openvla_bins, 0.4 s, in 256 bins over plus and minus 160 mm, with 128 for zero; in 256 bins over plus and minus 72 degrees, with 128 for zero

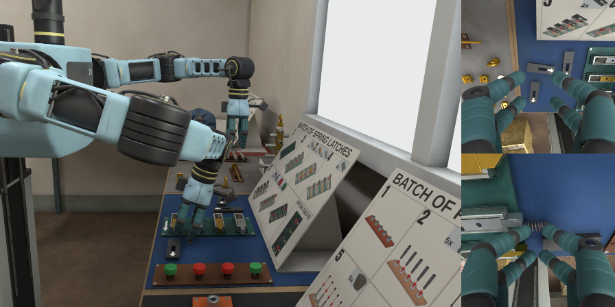R -110 182 875, -33 92 20, 6 23 -97, 12, tips 19 -16 131, 19 12 131, -19 9 131, -19 -11 131. L 17 -34 1116, -4 97 23, 10 23 -97, 30, tips 18 23 131, 19 -23 131, -19 -23 131, -19 23 131. Base. Camera 419, 4 -97 -24

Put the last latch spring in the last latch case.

128 128 128 128 128 128 23 128 130 127 128 124 127 128 125 126 128 131 126 128 128 128 128 128 128 69 128 128 128 128 128 128 128 128 128 128 128 128 128 128 128
